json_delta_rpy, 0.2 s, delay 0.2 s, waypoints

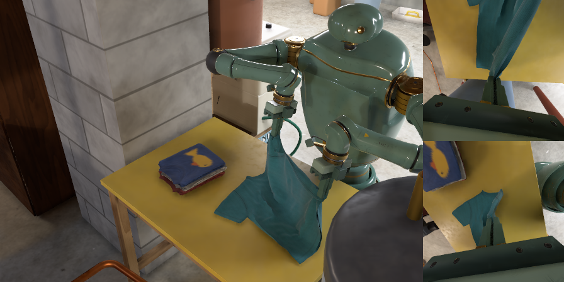R 378 -83 208, 17 -4 -98, -98 8 -18, 3. L 501 219 196, 17 -4 -98, -96 20 -18, 4. Base. Camera 1382 776 1098, -52 -63 -58, -75 66 -3

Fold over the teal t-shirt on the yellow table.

{"right": {"position": {"x": -26.7, "y": 6.4, "z": -22.3}, "rotation": {"roll": -0.1, "pitch": -0.9, "yaw": -0.4}, "grip": 0.00}, "left": {"position": {"x": -20.1, "y": 4.9, "z": -17.9}, "rotation": {"roll": 0.2, "pitch": 1.4, "yaw": -0.4}, "grip": 0.00}, "base": {"forward": 0.0, "left": -0.4, "turn_left": 0.0}}
